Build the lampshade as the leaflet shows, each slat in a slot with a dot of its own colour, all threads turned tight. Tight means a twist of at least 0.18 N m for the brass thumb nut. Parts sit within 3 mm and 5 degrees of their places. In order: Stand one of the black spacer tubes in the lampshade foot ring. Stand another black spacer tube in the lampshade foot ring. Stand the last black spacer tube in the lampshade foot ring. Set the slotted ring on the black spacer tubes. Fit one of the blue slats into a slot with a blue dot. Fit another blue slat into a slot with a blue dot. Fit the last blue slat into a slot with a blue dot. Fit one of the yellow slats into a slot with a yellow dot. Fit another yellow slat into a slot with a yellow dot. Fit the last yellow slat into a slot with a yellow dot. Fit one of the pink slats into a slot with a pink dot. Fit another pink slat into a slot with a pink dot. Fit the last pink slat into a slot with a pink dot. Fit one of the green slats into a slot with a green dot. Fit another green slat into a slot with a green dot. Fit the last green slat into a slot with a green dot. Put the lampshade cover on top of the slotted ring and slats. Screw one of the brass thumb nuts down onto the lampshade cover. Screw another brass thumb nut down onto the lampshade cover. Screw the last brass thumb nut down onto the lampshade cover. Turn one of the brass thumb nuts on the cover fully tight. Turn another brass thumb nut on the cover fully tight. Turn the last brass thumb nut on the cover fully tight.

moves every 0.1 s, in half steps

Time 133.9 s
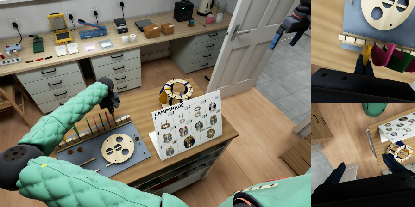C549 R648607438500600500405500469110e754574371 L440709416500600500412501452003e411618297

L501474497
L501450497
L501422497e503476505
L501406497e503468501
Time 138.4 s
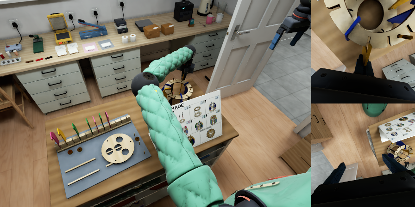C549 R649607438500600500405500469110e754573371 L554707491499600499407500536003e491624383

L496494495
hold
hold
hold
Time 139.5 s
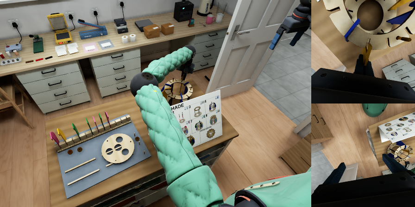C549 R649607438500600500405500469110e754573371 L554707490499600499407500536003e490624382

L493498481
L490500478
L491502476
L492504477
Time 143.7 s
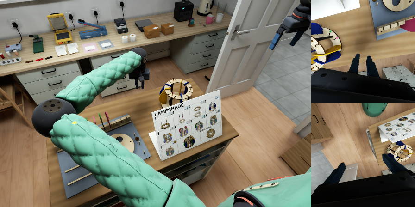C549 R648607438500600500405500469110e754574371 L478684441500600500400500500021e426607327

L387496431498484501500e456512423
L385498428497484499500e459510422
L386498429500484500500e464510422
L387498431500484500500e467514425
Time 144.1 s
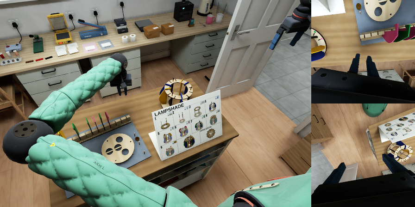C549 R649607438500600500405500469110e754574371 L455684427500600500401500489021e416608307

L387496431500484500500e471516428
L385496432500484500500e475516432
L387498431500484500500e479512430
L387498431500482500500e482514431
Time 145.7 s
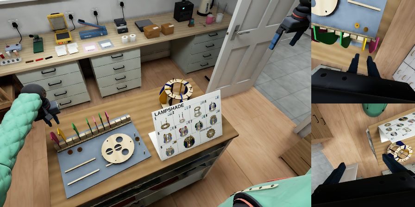C549 R648607438500600500405500469110e754574371 L376691381500600500412500452024e405618258

hold
hold
L504494498
hold
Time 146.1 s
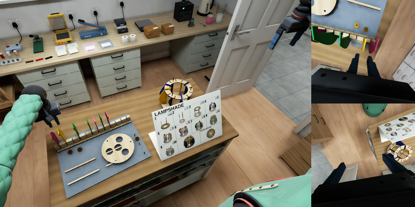C549 R648607438500600500405500469110e754574371 L376691381500600500412500452024e405619257

hold
L504496500
L507496501
L507496501
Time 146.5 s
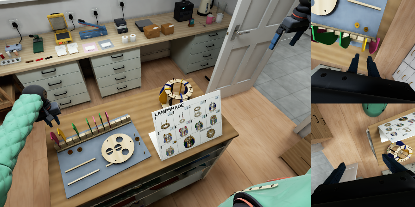C549 R648607438500600500405500469110e754574371 L377691381500600500412500452024e405619258

hold
hold
hold
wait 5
L503494497
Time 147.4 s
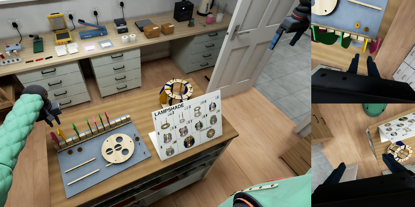C549 R648607438500600500405500469110e754574371 L377691381500600500412500452024e405619258

hold
hold
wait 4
L504512498
L504528498500500500497
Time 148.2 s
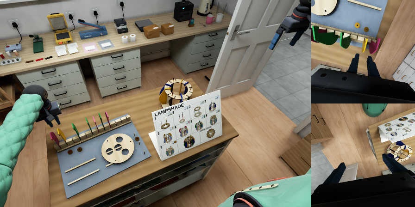C549 R648607438500600500405500469110e754574371 L377692381500600500412500452024e405619258

L502542499
L502546499500500500491e501502526
L504554498
L504554498
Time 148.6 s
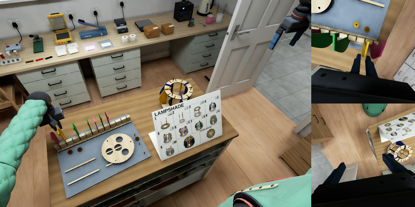C549 R648607438500600500405500469110e754574371 L377703381500600500412500452015e405620260

L504542498
L504526498
L502508499
L502500499500500500497
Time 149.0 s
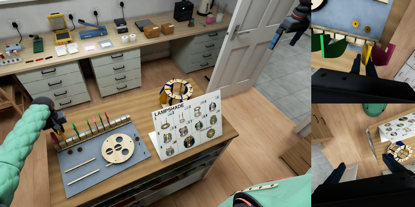C549 R648607438500600500405500469110e754574371 L377710381500600500412500452015e405622261

hold
L504496498
L503494497501500502488
hold
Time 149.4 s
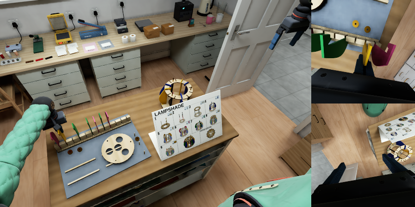C549 R648607438500600500405500469110e754574371 L377710381500600500412500452003e405622261

hold
L502496499
L502496499500500500500
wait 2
L504474498
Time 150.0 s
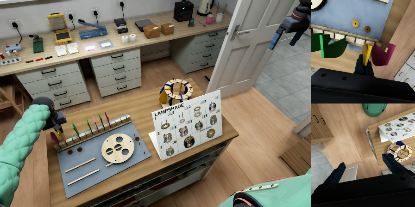C549 R648607438500600500405500469110e754574371 L377710381500600500412500452003e405622261

L504448498
L504422498
L503408497e501480506
L502388499e502474504
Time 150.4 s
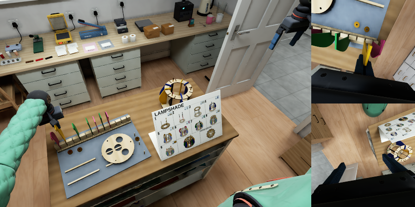C549 R648607438500600500405500469110e754574371 L377697381499600500412500452003e405620258

L502376499e502474508
L504372498e502472510
L506368499e502472514
L522376505500508500500e503468521
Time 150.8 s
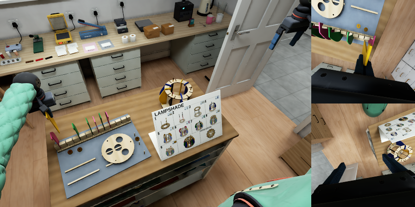C549 R648607438500600500405500469110e754574371 L377671381499600501412500452003e405614256

L544392515500518500500
L580432525501536502500
L609470536503552501500
L627492541504560500500
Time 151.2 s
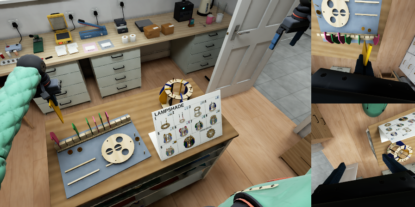C549 R648607438500600500405500469110e754574371 L391657386499600502403499474003e406611259

L629498542504560498500e503486545
L629500540504558498500e505484553
L629498540504558498500e505484555
L629500540504558498500e506490561
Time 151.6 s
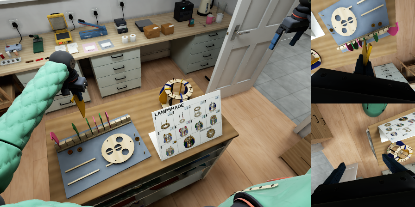C549 R648607438500600500405500469110e754574371 L417657395501600504401500516003e406608266

L629498542504560498500e509484566
L631500541504560498500e511484572
L627498541505558497500e513488576
L629498540503558497500e516486583
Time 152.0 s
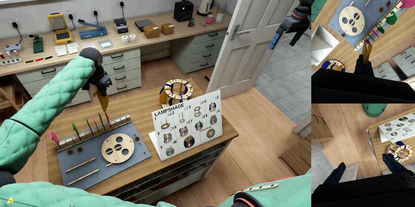C549 R648607438500600500405500469110e754574371 L444657404504600506417500555003e408605278

L629498540503560497500e520490590
L630498539503560497500e523492593
L630500539503560497500e527492596
L628498538503558497500e532490598
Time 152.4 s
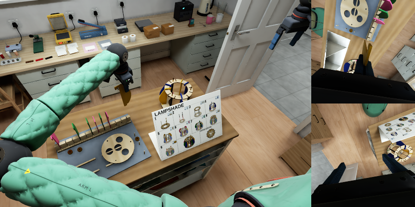C549 R648607438500600500405500469110e754574371 L470658412508600505447500585003e412603294

L628500538502558495500e535494600
L628498538502560495500e542496606
L625496537502560495500e547498606
L624500535500558496500e555498609
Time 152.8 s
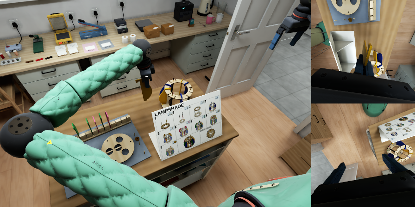C549 R648607438500600500405500469110e754574371 L496658421513599502487500599003e420601313

L627500536500558496500e560504611
L622498536500558496500e566504610
L624498535500560496500e570510609
L624498535500560496500e580510611
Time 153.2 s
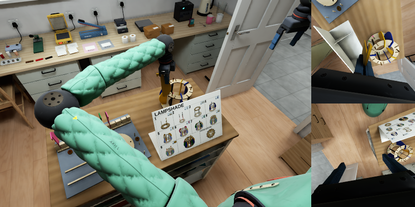C549 R649607438500600500405500469110e754574371 L522658429515599495529501596003e432600334

L624498535500558496500e584514606
L624500535500558496500e593516607
L619506533498556496500e594522600
L604526525499550498500e589530589
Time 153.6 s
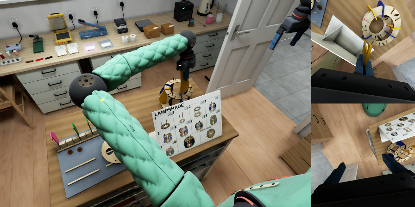C549 R649607438500600500405500469110e754573371 L548659437514598488565500576003e449602354

L581552513499538498500e571540568
L550576499501520497500e542548542
L524590489e520552524
L509600482502500499500e509558516
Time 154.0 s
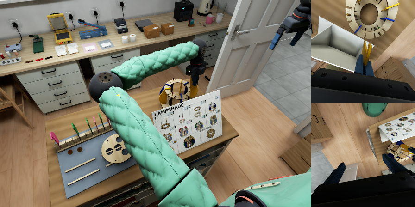C549 R649608438500600500405500469110e754573371 L560674438512598485578500563003e458610363

L508596483e512560516
L510596484e514556516
L513594485e516558517
Re490500511 L510576489e515548513
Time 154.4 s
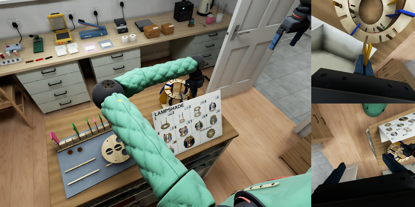C549 R649608438500600500405500469110e754573371 L563694435512598485578500563003e458620364

L504558489e510538513
L500540491e510532508
L499524494e510520508
Le513516509
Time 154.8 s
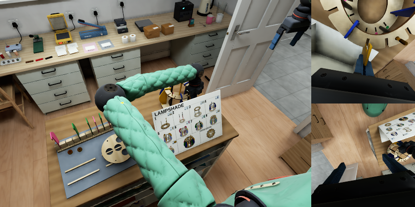C549 R649607438500600500405500469110e754573371 L563704434512598485578500563003e459625365

hold
L499496498
hold
hold
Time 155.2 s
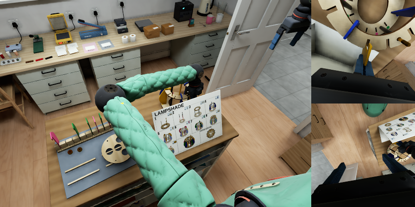C549 R649607438500600500405500469110e754573371 L564705434512598486578500563003e459625365

hold
L497498497
L494498496
hold
hold
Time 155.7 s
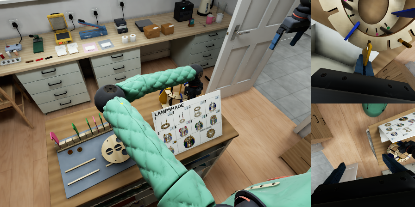C549 R649607438500600500405500469110e754573371 L563705434512598486578500563003e458625365

hold
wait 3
L496500500503500503500
L493502503507500506500
L491504509510502508500
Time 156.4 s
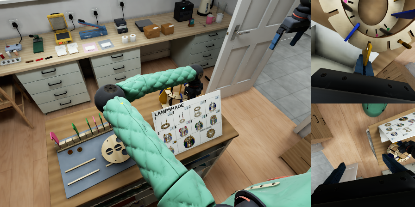C549 R649607438500600500405500469110e754573371 L562706435510599488578500563003e459625365

L488504512513502509500
L486504513513500509500
L485506511513500509500
L489506510511500510500
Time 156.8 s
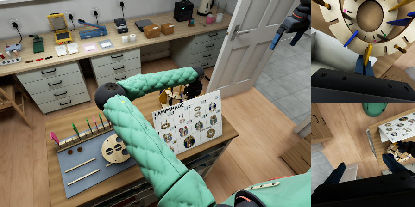C549 R649607438500600500405500469110e754573371 L560707438504600496578500562003e459623365

L490504507510500508500
hold
hold
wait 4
L497498499
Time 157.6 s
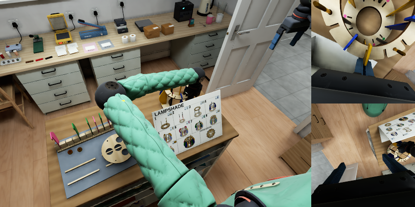C549 R649607438500600500405500469110e754573371 L559708439500600501578500562003e460622365

L496500500
L496502500
L497504497
L498506496
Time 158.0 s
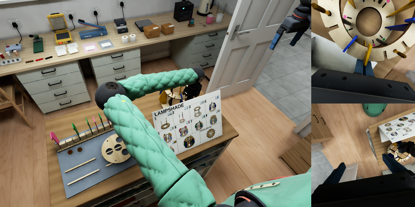C549 R649607438500600500405500469110e754573371 L558709439500600501578500562003e459622365

L498506496
L499502498
Le513500509
hold
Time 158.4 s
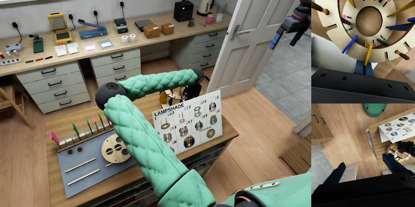C549 R649607438500600500405500469110e754573371 L558710439500600500578500562003e460622365

hold
hold
hold
L498500496
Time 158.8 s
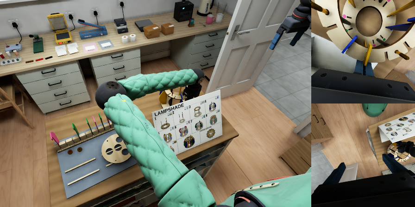C549 R649607438500600500405500469110e754574371 L558710439500600500578500562003e460622366

L498504496501500502500
L499506498
L499504498
hold
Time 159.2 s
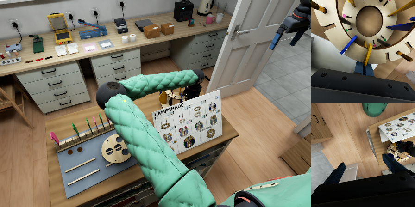C549 R649607438500600500405500469110e754574371 L558712439499600500578500562003e460622366

hold
hold
L498498496500500500515
hold
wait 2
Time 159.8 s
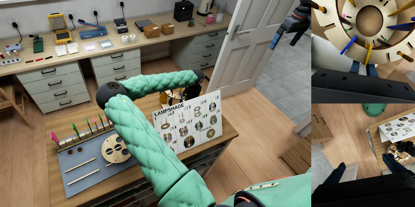C549 R649607438500600500405500469110e754574371 L558712439500600500578500562018e460623366

hold
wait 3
L499476498
L499452498
L499420498
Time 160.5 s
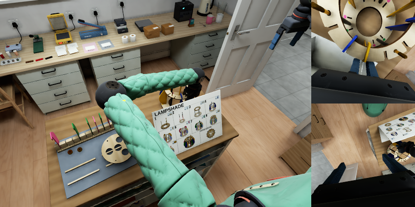C549 R649607439500600500405500469110e754574371 L558708439499600500578500562018e460621365

L494402496e498460496
L474392492e487452486
L451398485500502500500e469452470
L417434477500504500500e447472452
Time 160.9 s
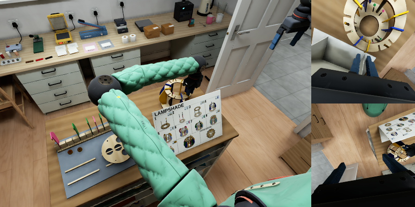C549 R649608438500600500405500469110e754573371 L554688438499600501578500562018e455610361

L390466472502504499500e435490440
L376488469501504502500
L373494468501504502503
L377498467501504502500e437512430
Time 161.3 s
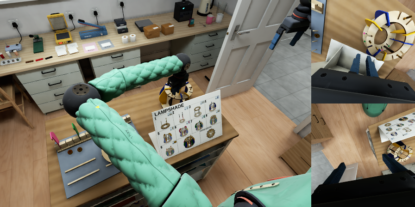C549 R648607438500600500405500469110e754573371 L530683433499600502580500560018e439609345

L379500468501506502500e440508428
L379498468501506502500e444508427
L375498467501504502500e448510425
L372498466503504501500e451510423
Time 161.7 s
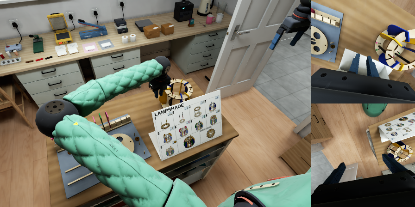C549 R649608438500600500405500469110e754574371 L505684426498600503582500557021e426609328

L375498467503506501500
L376496469
L375498467500504500500e465514428
L377498468501504502500e471508432
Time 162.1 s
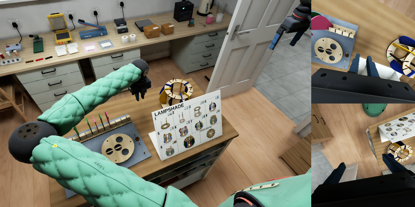C549 R648607438500600500405500469110e754574371 L479684420498600504584499554021e416612309

L377498468501506502503e474508435
L377498468501506502500e476518438
L376496469503504501500e479514439
L377502467503504501500e482512442
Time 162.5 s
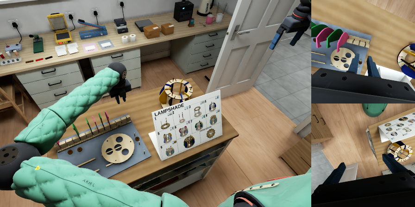C549 R648607438500600500405500469110e754574371 L454684414498600505586500551024e410613293

L386508469503504501500e487514453
L408520477501504502500
L435534484
L470534492
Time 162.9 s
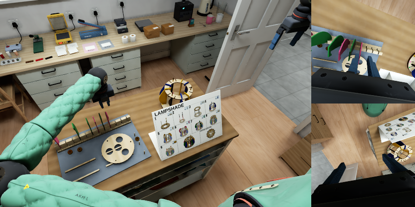C549 R648607438500600500405500469110e754574371 L435688410498600506588499548024e408616284

L489524496
L501510497
hold
hold
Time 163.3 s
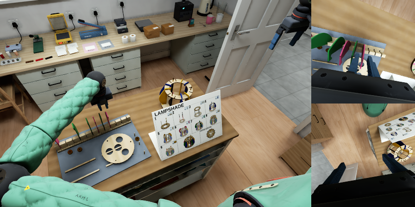C549 R648607438500600500405500469110e754574371 L433692409497600506587500548024e408618283

hold
L502498499
hold
L503498501
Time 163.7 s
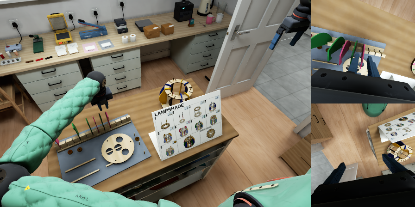C549 R648607438500600500405500469110e754574371 L433692409497600506587500548024e408618283

L504498500
hold
hold
hold
hold
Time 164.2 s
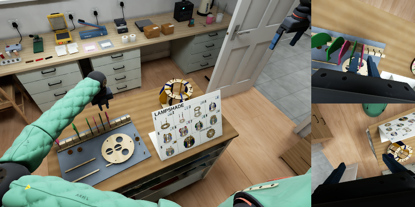C549 R648607438500600500405500469110e754574371 L433692410497600506587500548024e408618283

hold
hold
hold
hold
L501496497
L500496496
hold
L501496497
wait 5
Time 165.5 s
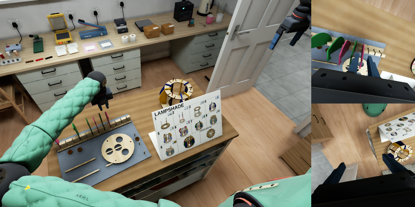C549 R648607438500600500405500469110e754574371 L433692409497600506587500548024e408618283

L502512499
L500526500500500500496
L500542500
L498548501500500500495e505512524
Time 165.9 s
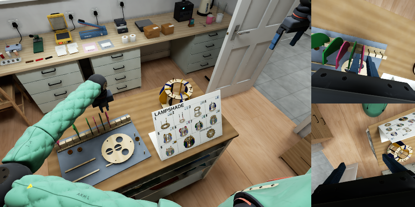C549 R648607438500600500405500469110e754574371 L433699410497600505587500548015e408620284

L501554502e505516524
L501550502e505514526
L502538499
L500524500
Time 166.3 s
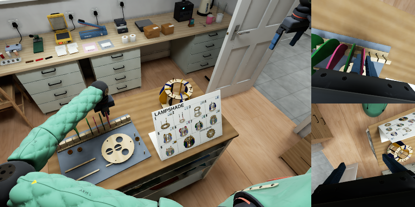C549 R648607438500600500405500469110e754574371 L433708410497600505587500548015e408622286

hold
L501502497502500499497
L501496497502500499497
hold
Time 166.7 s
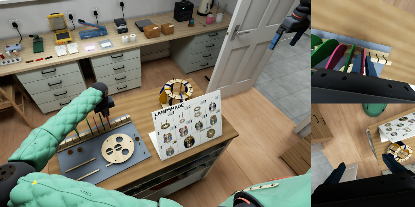C549 R648607438500600500405500469110e754574371 L433709410498600506588499548012e408623286

L502496499501500502486
hold
hold
hold
hold
